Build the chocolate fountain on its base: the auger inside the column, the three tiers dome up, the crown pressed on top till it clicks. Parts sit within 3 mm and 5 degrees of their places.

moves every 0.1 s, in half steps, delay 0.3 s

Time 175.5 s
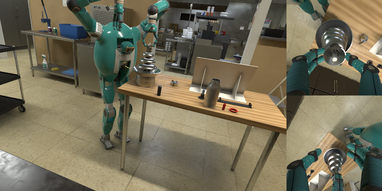C524 R460524574500600500460500592066t500458645i512540646m488541647e391495567 L517549599500600500599500512049t500535645i512470646m488468646e542476668

hold
L500504500
L500496500
L500488500
L500484500
hold
L498490501
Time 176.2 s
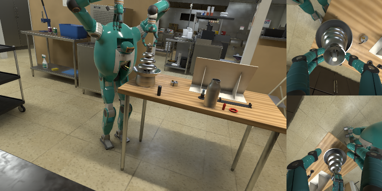C524 R460525574500600500460500592066t500458645i512540646m488541647e391495566 L517549599500600501599500512049t500535645i512470646m488469646e542476668

hold
hold
hold
hold
hold
L500504500
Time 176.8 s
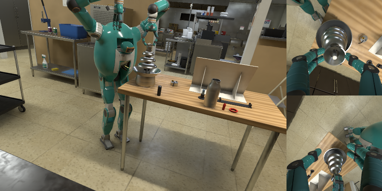C524 R460524574500600500460500592066t500458645i512540646m488541647e391495566 L517547599500600500599500512049t500535645i512470646m488469646e542476668

L500508500
L500508500
L500504500
hold
hold
hold
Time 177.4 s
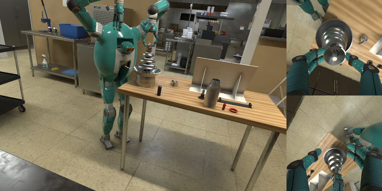C524 R460524574500600500460500592066t500458645i512540646m488541647e391495566 L517549599500600500599500512049t500535645i512470646m488469646e542476668

Lt500478494i500517496m500517496
Lt500493499i500506499m500506499
Lt500501500i500499500m500499500
Lt500502500i500498500m500498500
Lt500503500i500497500m500497500
L500502500t500504500i500496500m500496500
Lt500512500i500485500m500487500
Lt500515500i500480500m500483500
L500500500t500511500i500485500
hold
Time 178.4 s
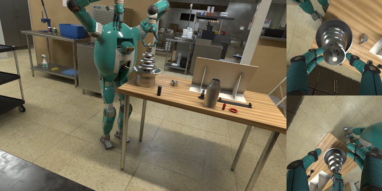C524 R460524574500600500460500592066t500458645i512540646m488541647e391495566 L517549599500600500599500512057t500539645i512466647m488465647e542476668

hold
hold
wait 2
L500496500
L500480500
L501462502
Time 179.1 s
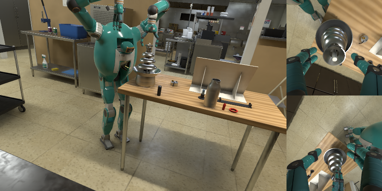C524 R460524574500600500460500592066t500458645i512540646m488541647e391495566 L517549599500600500599500512088t500553645i512448647m488448647e542477668

L506448503e490482518
L517444509e496484521
Re498498501 L539452519e514494531
L562466531e529498541
R501496502 L574466535
